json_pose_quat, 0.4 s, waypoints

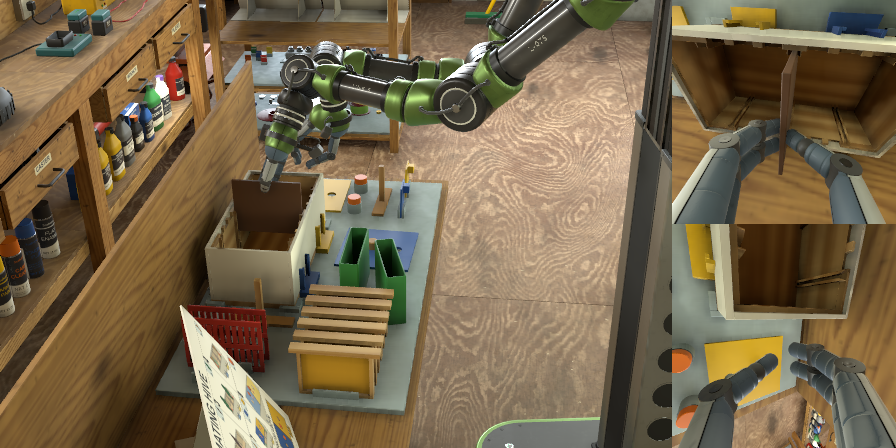R 626 -261 154, 53 -4 -85, 85 1 53, 12, tips 0 -15 145, 12 13 146, -12 13 146. L 695 -53 201, 33 -19 -93, 21 97 -12, 1, tips 0 9 145, 12 -9 146, -12 -9 146. Base. Camera 518 1688 1089, 2 -87 -49, -100 0 -4
{"right": {"position": [0.626, -0.261, 0.154], "rotation": [0.207, 0.681, 0.679, 0.182], "gripper": 0.012, "thumb": [0.000, -0.015, 0.145], "index": [0.012, 0.013, 0.146], "middle": [-0.012, 0.013, 0.146]}, "left": {"position": [0.695, -0.053, 0.201], "rotation": [0.176, 0.092, 0.977, -0.078], "gripper": 0.001, "thumb": [0.000, 0.009, 0.145], "index": [0.012, -0.009, 0.146], "middle": [-0.012, -0.009, 0.146]}, "base": [0.000, 0.000, 0.000]}

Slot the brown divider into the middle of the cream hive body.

{"right": {"rotation": [0.208, 0.680, 0.679, 0.181], "index": [0.012, 0.014, 0.146], "middle": [-0.012, 0.014, 0.146]}, "left": {"position": [0.696, -0.053, 0.148], "rotation": [0.177, 0.092, 0.977, -0.078], "gripper": 0.000, "thumb": [0.000, -0.004, 0.138], "index": [0.012, 0.002, 0.142], "middle": [-0.012, 0.002, 0.142]}}
